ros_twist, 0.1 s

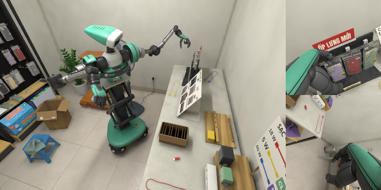R 496 -353 1217, 11 -45 -89, 98 20 1, 19, tips 15 23 124, 15 71 126, 6 43 74, -10 40 66, -21 39 59. L 197 791 1196, 30 -22 -93, -84 -53 -14, 57, tips 15 -11 125, 24 -83 126, 7 -83 125, -10 -41 66, -21 -39 60. Base. Camera 1191 -516 1828, -63 45 -63, 61 79 -5

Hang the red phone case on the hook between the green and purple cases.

finished: true
